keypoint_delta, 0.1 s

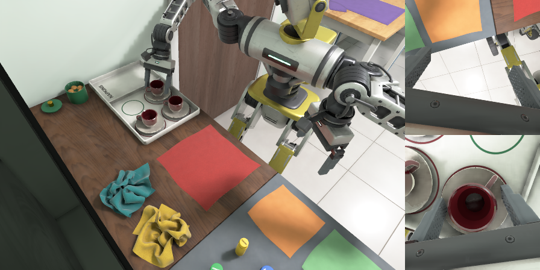R -148 705 837, -14 91 -38, -94 0 35, 76. L 306 528 408, 0 100 0, -21 0 98, 110. Base. Camera 750, 4 76 65, 100 -5 0

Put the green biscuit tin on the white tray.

R501496502 L500500500 B500500500
